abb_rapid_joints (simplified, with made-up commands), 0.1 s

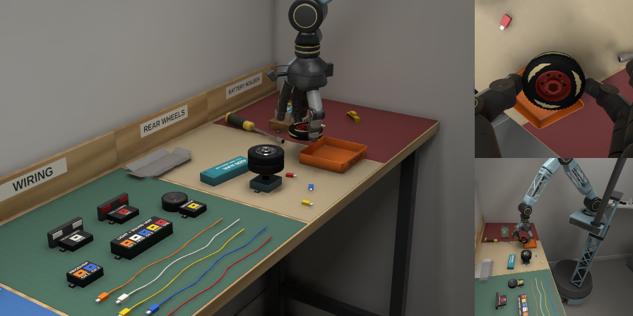R joints -47 45 11 106 -16 30 59, 423 533 93, 0 0 -100, 99 16 0, 75, tips 0 -51 176, 30 97 175, 0 48 178, -30 100 174. Torso joints 637. Base. Camera -1209 875 712, 92 -10 -39, -11 -99 -2
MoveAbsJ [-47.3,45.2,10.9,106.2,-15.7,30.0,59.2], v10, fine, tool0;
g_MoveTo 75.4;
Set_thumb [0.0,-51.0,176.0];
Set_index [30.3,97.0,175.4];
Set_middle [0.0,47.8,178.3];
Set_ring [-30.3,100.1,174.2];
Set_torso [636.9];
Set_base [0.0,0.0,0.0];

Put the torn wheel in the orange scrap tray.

MoveAbsJ [-46.1,43.0,9.7,112.4,-15.2,26.2,63.2], v400, fine, tool0;
g_MoveTo 60.9;
Set_thumb [0.0,-29.3,173.0];
Set_index [30.3,94.1,176.8];
Set_middle [0.0,15.2,171.4];
Set_ring [-30.3,97.5,175.3];
Set_base [-0.1,0.0,0.0];
